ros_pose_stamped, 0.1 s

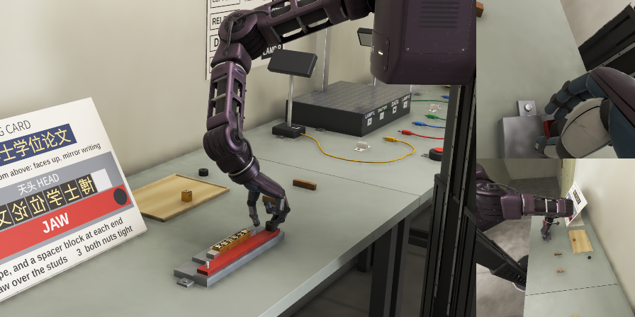R 300 -99 838, 0 1 -100, -99 -17 0, 25, tips 13 20 105, 20 58 105, 5 59 105, -8 34 55, -18 33 50. Base. Camera 489 1350 1448, -8 -95 -31, -100 8 3
pose: {position: {x: 0.3002, y: -0.0991, z: 0.8385}, orientation: {x: -0.766, y: 0.643, z: 0.002, w: 0.003}}
gripper: {position: 0.0251}
thumb: {thumb_x: 0.0126, thumb_y: 0.0204, thumb_z: 0.1046}
index: {index_x: 0.0200, index_y: 0.0576, index_z: 0.1052}
middle: {middle_x: 0.0053, middle_y: 0.0585, middle_z: 0.1053}
ring: {ring_x: -0.0084, ring_y: 0.0341, ring_z: 0.0552}
little: {little_x: -0.0183, little_y: 0.0329, little_z: 0.0500}
base: {forward: 0.0000, left: 0.0000, turn_left: 0.000}

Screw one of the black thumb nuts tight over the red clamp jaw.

pose: {position: {x: 0.2948, y: -0.0696, z: 0.8386}, orientation: {x: -0.766, y: 0.643, z: 0.002, w: 0.003}}
gripper: {position: 0.0239}
thumb: {thumb_x: 0.0131, thumb_y: 0.0213, thumb_z: 0.1045}
index: {index_x: 0.0199, index_y: 0.0573, index_z: 0.1055}
middle: {middle_x: 0.0051, middle_y: 0.0582, middle_z: 0.1050}
ring: {ring_x: -0.0085, ring_y: 0.0341, ring_z: 0.0551}
little: {little_x: -0.0178, little_y: 0.0337, little_z: 0.0495}
